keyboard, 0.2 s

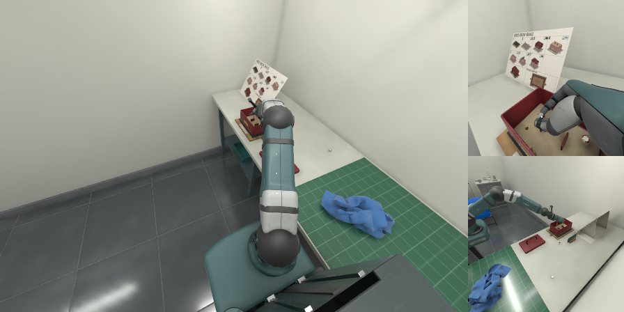R 126 603 897, -49 72 49, 73 4 68, 4, tips 16 32 124, 16 59 126, 7 44 66. Base. Head -23 49. Camera 712, 0 76 65, 100 0 0

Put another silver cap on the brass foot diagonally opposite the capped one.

> a13 f16 w14 q1 x4
